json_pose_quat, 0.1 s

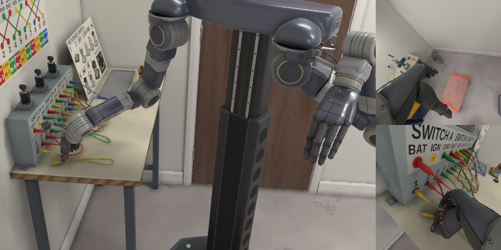R 329 -500 25, 23 -18 -96, -63 -78 0, 13, tips 18 28 106, 18 67 108, 6 43 74, -10 39 65, -22 39 58. L 265 367 406, 0 0 -100, -100 0 0, 96, tips 15 12 123, 21 -106 124, 4 -106 125, -13 -107 122, -28 -104 102. Base. Camera 1074 550 885, -72 -48 -50, -58 81 5
{"right": {"position": [0.329, -0.500, 0.025], "rotation": [0.050, 0.932, -0.331, 0.139], "gripper": 0.013, "thumb": [0.018, 0.028, 0.106], "index": [0.018, 0.067, 0.108], "middle": [0.006, 0.043, 0.074], "ring": [-0.010, 0.039, 0.065], "little": [-0.022, 0.039, 0.058]}, "left": {"position": [0.265, 0.367, 0.406], "rotation": [0.001, 0.707, -0.707, 0.000], "gripper": 0.096, "thumb": [0.015, 0.012, 0.123], "index": [0.021, -0.106, 0.124], "middle": [0.004, -0.106, 0.125], "ring": [-0.013, -0.107, 0.122], "little": [-0.028, -0.104, 0.102]}, "base": [0.000, 0.000, 0.000]}

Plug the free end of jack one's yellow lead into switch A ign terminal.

{"right": {"position": [0.329, -0.500, 0.004], "rotation": [0.052, 0.928, -0.343, 0.139], "thumb": [0.018, 0.027, 0.106], "index": [0.018, 0.066, 0.108], "ring": [-0.010, 0.040, 0.066], "little": [-0.022, 0.040, 0.059]}}
